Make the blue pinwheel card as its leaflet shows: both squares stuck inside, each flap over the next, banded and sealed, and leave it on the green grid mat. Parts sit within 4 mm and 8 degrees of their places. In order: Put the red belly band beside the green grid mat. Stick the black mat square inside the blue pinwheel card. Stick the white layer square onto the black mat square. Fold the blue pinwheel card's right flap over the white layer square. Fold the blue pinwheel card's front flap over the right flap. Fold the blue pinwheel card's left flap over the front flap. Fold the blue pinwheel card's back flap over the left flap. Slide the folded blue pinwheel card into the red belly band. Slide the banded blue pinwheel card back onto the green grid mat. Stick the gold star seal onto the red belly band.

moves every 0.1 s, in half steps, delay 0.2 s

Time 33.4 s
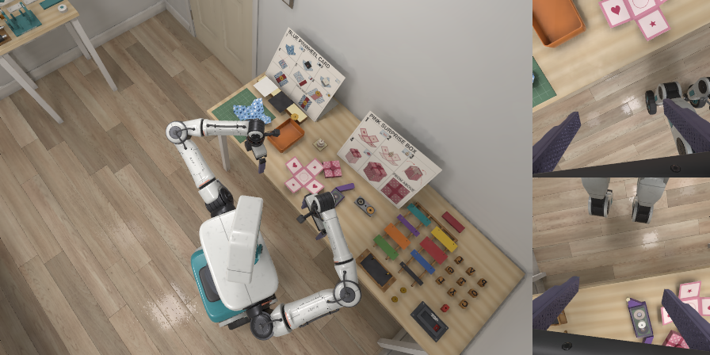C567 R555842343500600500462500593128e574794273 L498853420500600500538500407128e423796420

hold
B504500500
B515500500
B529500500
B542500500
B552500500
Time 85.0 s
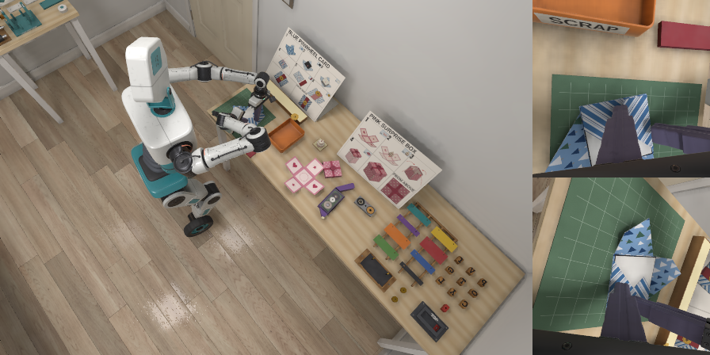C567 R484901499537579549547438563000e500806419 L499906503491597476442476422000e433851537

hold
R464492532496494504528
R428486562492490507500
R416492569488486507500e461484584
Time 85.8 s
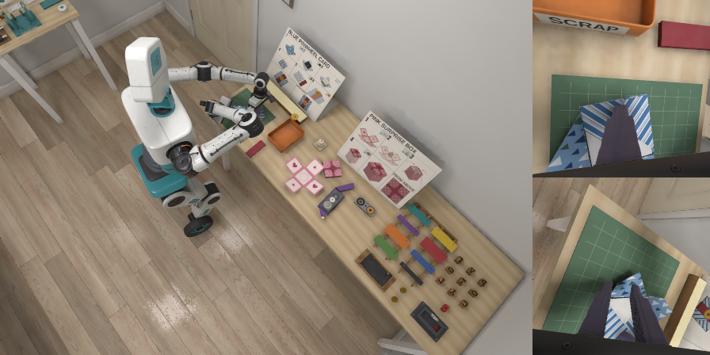C567 R465899512529584545543447572028e492803436 L499906503491597476442476422000e433851537

R513522523
R526510502502504500500
R525496488502510500500
R529476478504514498500
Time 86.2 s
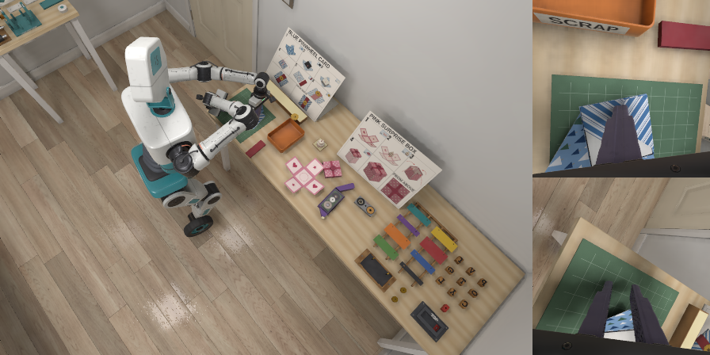C567 R460904522523587544539451577028e488807444 L499906503491597476442476422000e433851537

R536462470506518496500
R543472457508518493500
R543488451513516491500
R547506451513510491500e523502459
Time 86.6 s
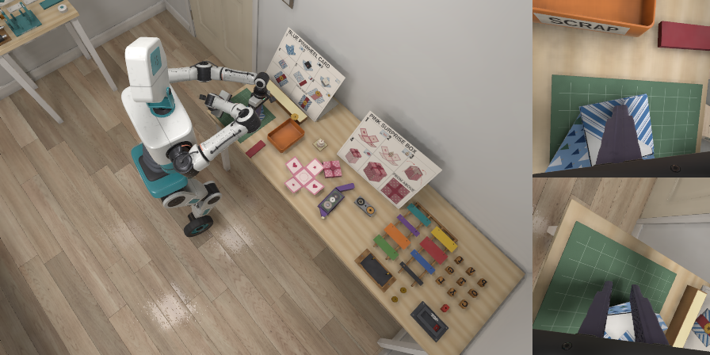C567 R466900517529585544546448571028e491805439 L499906503491597476442476422000e433851537

R549518457508504495500
R549522461
R546524465500500498500
R540520476
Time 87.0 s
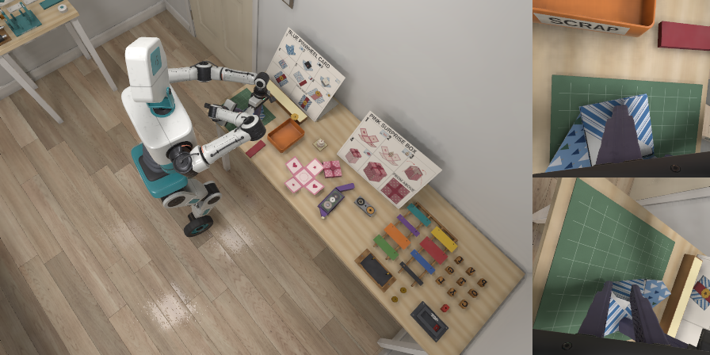C567 R477900507537579549548439563028e496805430 L499906503491597476442476422000e433851537

R529516486
R520510495
R514506501 L500502500
L506478500502500500500
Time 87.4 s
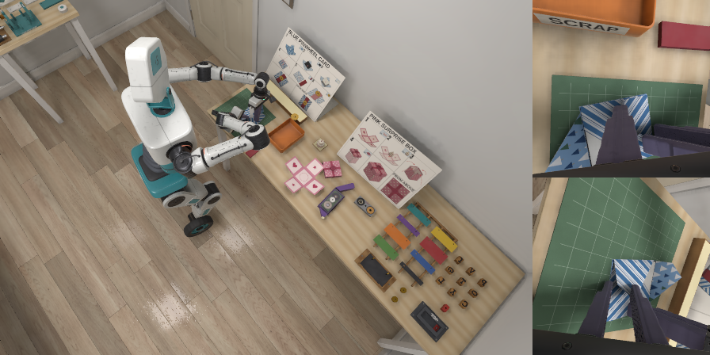C567 R485904501538579549548438563028e500808422 L499906503491597476442476422000e433851537

L514454503504500498500
L523440517508500495500
R504502502500500500500 L528446540514502493500
L528468566521502489500
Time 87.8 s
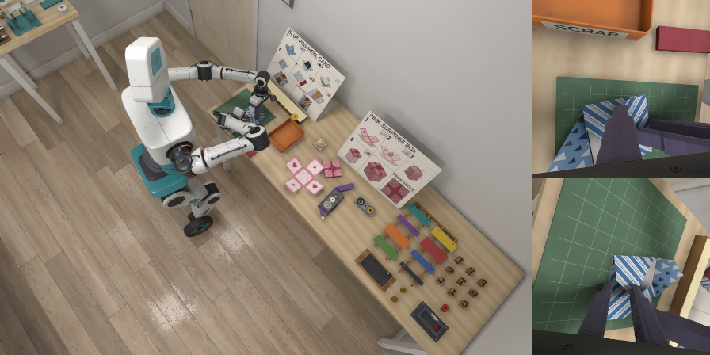C567 R487905501537579549548439563028e500808421 L501901503492597478442477422000e434848536

L523494588523500487500e492478530
L518506601525500488500
L518508601525500486500
L518514597523500487500
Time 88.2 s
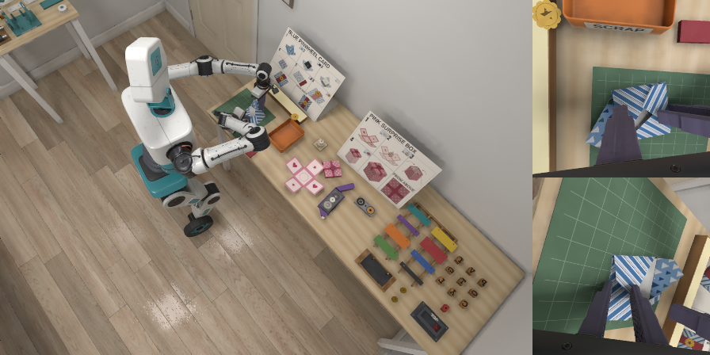C567 R487905501537579549548439563028e500808420 L506894516499600492440493420000e435841539

L514522589521500491500
L507546553512498495500
L499564514
L491540491498500500500
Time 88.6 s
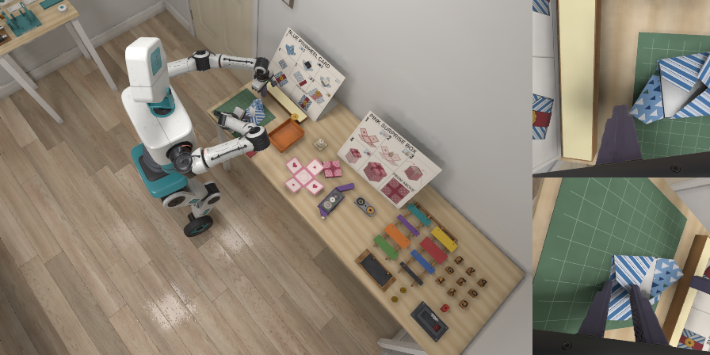C567 R487905501537579549548439563028e500808420 L510897538508599510440512421000e431841545

L485502479494500504500
L478476473492500507500
L472466466490500507500
L464468460487500509500
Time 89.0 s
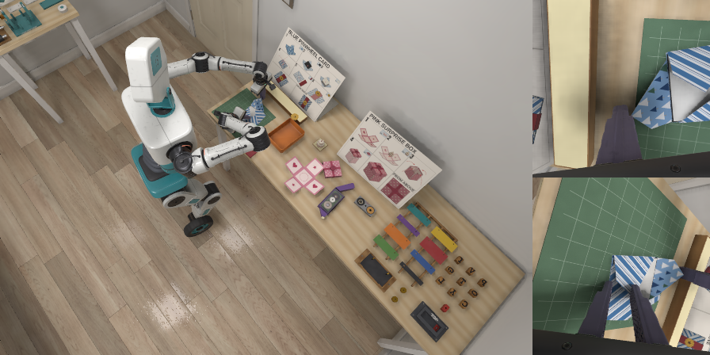C567 R487905501537579549548439563028e500808420 L508905538507599509441512420000e429845546

L457480453483502513500
L453494449481500517500e496504504
L455506449481500517500
L463514456483500513500
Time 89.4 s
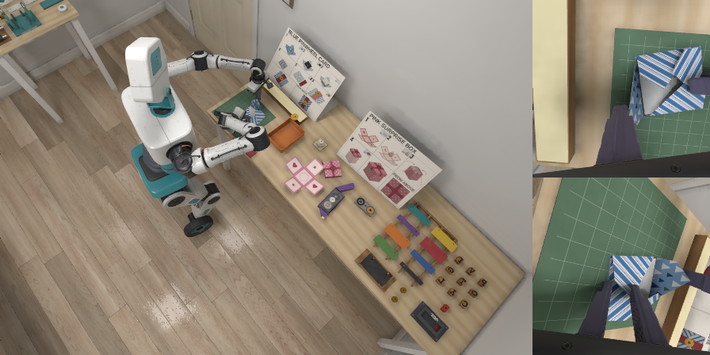C567 R487905501537579549548439563028e500808421 L500898529501600499440500420000e428845548

L470520464485500511500
L480526473489500509500
L485528481492500507500
L491528489
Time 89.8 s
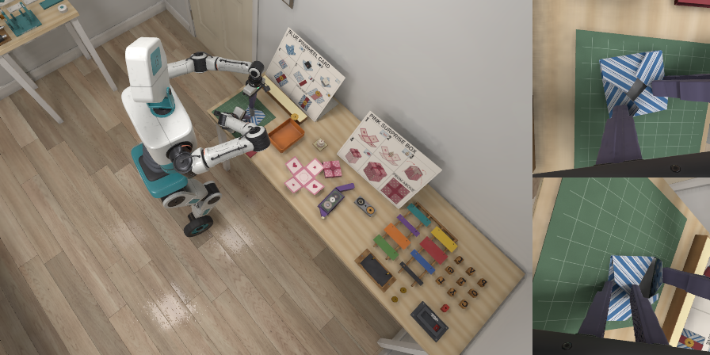C567 R487905501537579549548439563028e500808421 L492901519491599487441484421000e427848548

R500500500 L496526494
R497488490 L498518496
R495472480498500500500e495468486
R510454469490500505500
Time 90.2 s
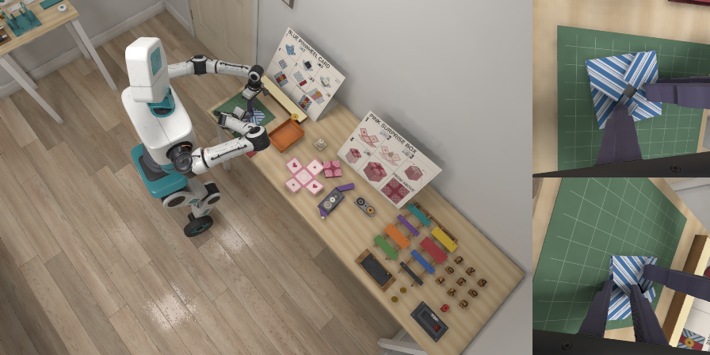C567 R487905501537579549548439563028e500808420 L490906516488598483441479422000e426852547

R524446461483500513500
R518462475489500511500
R504486494
hold
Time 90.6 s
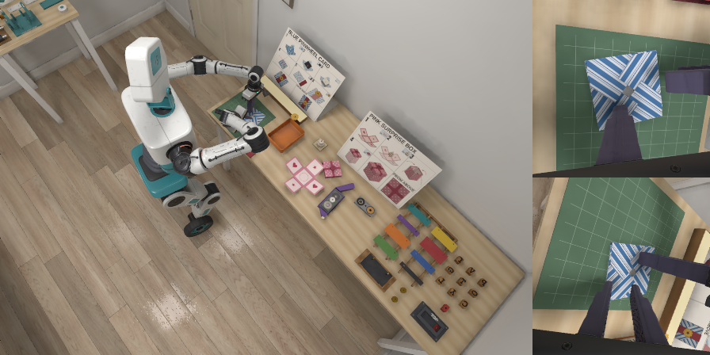C567 R489895495534584543550445567028e498796413 L490907516488598483441479422000e426852547

hold
R515504481500500500540
R528506462500500500540e511512449 L498504498
R533504454500500500540e514524433 L495504488
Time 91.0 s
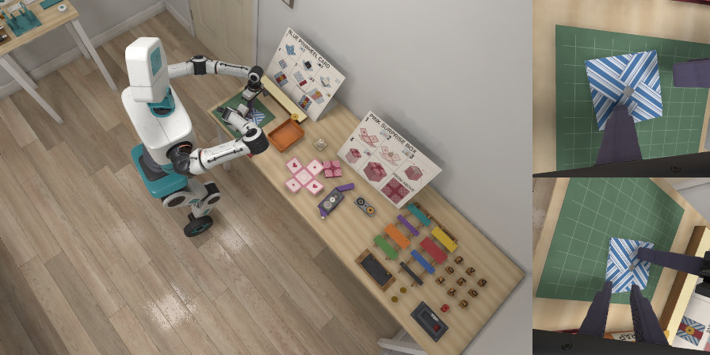C567 R490894494532585542551447568028e498794411 L490907516488598483441479422000e426852547

R531506454498500502540e512532433 L492504473
R527508454494502504540e510530437 L485504453500502500500
R523506453492504507540e504524444 L478504436498506500500e502504494
R515506457489504511540e501518458 L473504426498510502500e506496494
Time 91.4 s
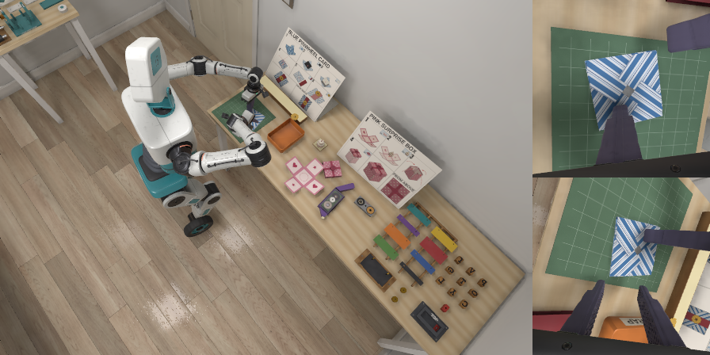C567 R496895485531585542552448568062e500799397 L489907514488598483441479422000e426853547

R510506463487506511540e498506476 L471502422498510500500
R506506468485506511528 L473502422491510491500
R504504472485504513500 L476500432483510483500
R500502474485506513500 L481500449479506479500
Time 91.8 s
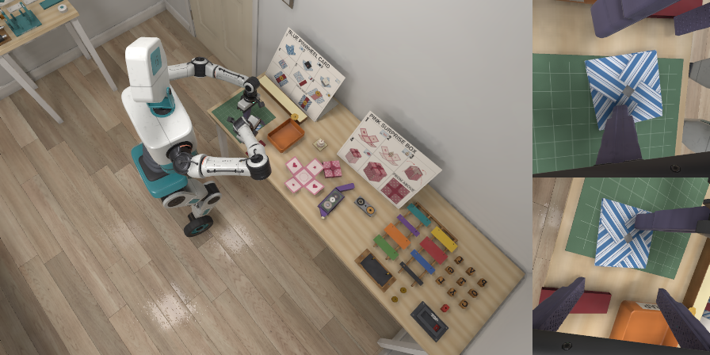C567 R500896475526590534557457570119e501803387 L484907499488598484437480425000e427854545

R500502476485506511500 L486500465479504479500
R499504478487504511500 L491500483477502477500
R497504478487504513500 L496500494474502474500e434544534
R497502480485506513500 L496500500474502472500
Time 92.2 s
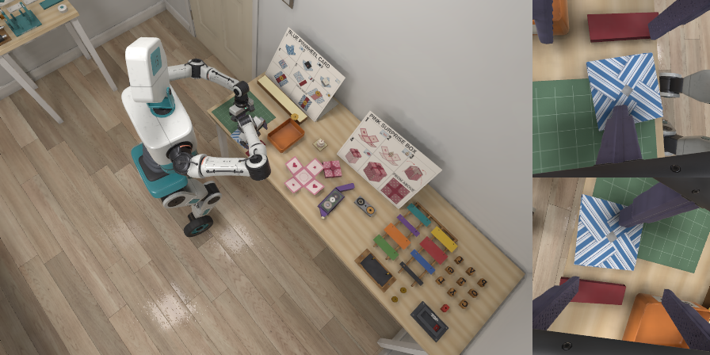C567 R500897469519596522564471572128e500801387 L480906487502596472430481431000e420860549

R497502480485506511500 L496500500474500472500
R495504480485504511500 L496500502474500474500
R495502480487504511500 L496500502476500474500
R495502482487506511500 L496500502476500474500
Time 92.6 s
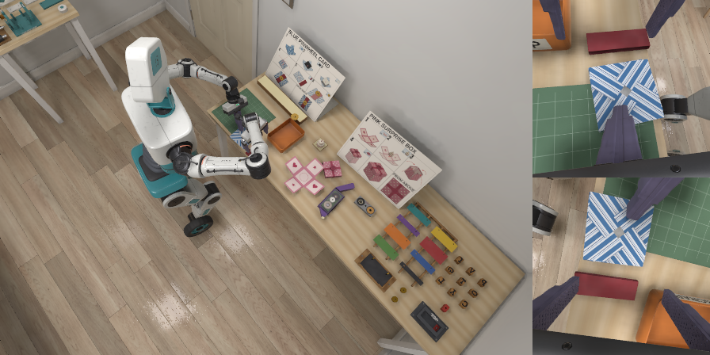C567 R500897465510599511568485571128e500801388 L479906487522586454426484435000e404869556

R495502482487506511500 L498500504478500475500
R497502490492502507500 L498502504487500485500
hold
hold
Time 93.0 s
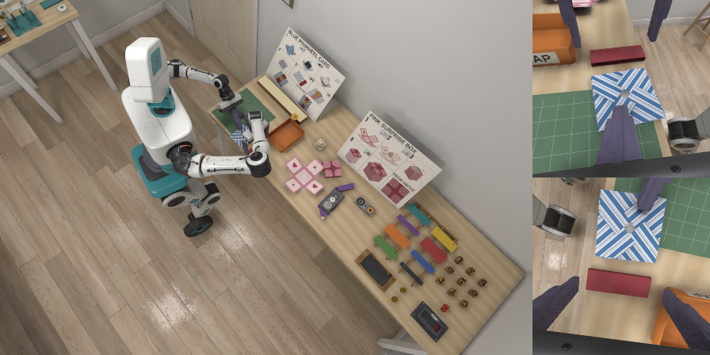C567 R499898460501600501572498569128e501802390 L479905487538570439423488438000e387876560

R502528498
R502554496
R500552498 L500504500500500500500
R500534500500500500500e503508514
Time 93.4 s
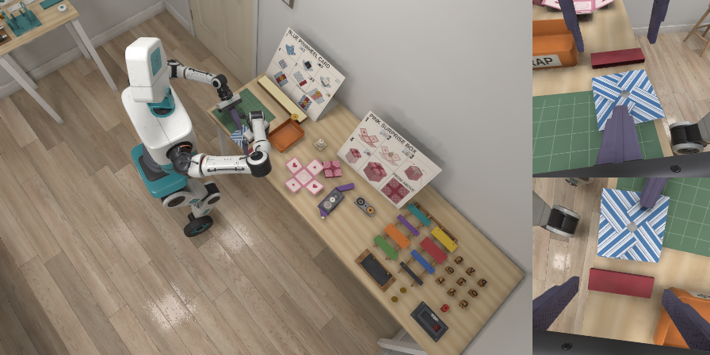C567 R499900460500600500572500570128e501803391 L478905487539568438422488438000e386876560

R500516500e501502508
R502504500
hold
hold
